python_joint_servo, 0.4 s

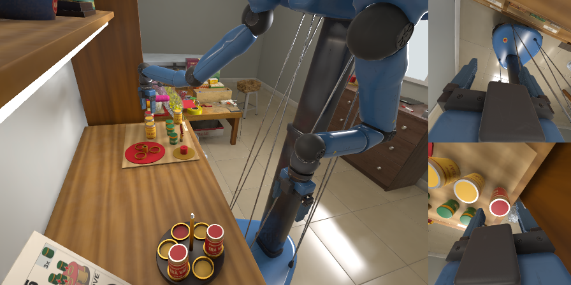R joints 55 39 53 0 -92 -84, 408 -687 120, 0 0 -100, 48 -88 0, 71. L joints 0 -46 143 0 -97 0, 166 216 131, 0 0 -100, 0 -100 0, 94. Torso joints 807. Base. Camera 629 516 645, -42 -74 -53, -89 45 8
right.servo_j([0.964, 0.675, 0.927, 0.003, -1.599, -1.459])
right.gripper.move(0.071)
left.servo_j([0.004, -0.801, 2.494, 0.000, -1.693, -0.002])
left.gripper.move(0.094)
torso.move(0.807)
base.move(0.000, 0.000, 0.000)

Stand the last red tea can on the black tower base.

right.servo_j([0.967, 0.691, 0.822, 0.003, -1.511, -1.462])
left.servo_j([0.002, -0.800, 2.494, 0.000, -1.693, 0.000])
